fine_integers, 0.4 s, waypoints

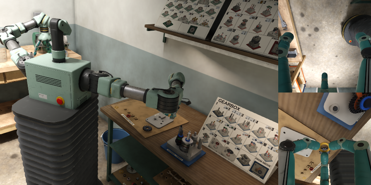R 267 -568 150, 0 1 -100, -86 50 0, 22, tips 0 -20 132, 16 9 132, -16 9 132. L 460 449 320, 0 0 -100, 0 -100 0, 142, tips 0 82 147, 71 -41 147, -71 -41 147. Base. Camera -868 -699 842, 86 25 -44, 32 -94 9
26748,-56836,14980,-15613,27201,49,2188,0,-1978,13235,1647,919,13220,-1586,890,13226,45985,44945,32037,31405,12,-38,14210,0,8199,14658,7109,-4104,14653,-7108,-4104,14653,0,0,0

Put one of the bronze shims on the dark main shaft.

17149,-65651,16840,-15612,27229,41,688,0,-1767,13103,1247,722,12983,-1179,691,12988,45989,44950,32059,31407,0,-33,14210,0,8201,14656,7109,-4104,14653,-7108,-4104,14653,0,-2,1
